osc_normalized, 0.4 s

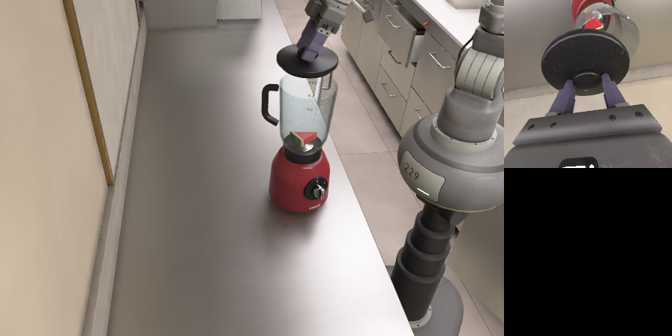R 423 -208 426, 37 -17 -91, 41 91 -1, 51. Camera 1054 626 918, -39 -67 -64, -87 50 1

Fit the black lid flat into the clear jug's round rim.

[0.072, 0.143, -0.025, 0.009, -0.003, 0.012, 0.14]
